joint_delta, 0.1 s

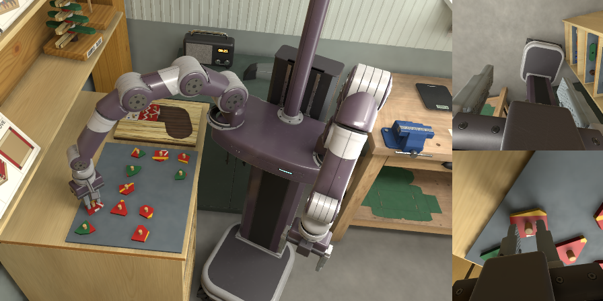R joints 39 57 27 60 0 36 70, 435 -494 43, 0 0 -100, -95 33 0, 25. L joints 3 12 23 111 0 34 -3, 395 207 235, 0 0 -100, 0 -100 0, 94. Torso joints 874. Base. Camera 950 193 1127, -64 -27 -72, -45 89 7

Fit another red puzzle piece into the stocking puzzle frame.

R499510502495500491501500 L500500500501500500500500 B500500500
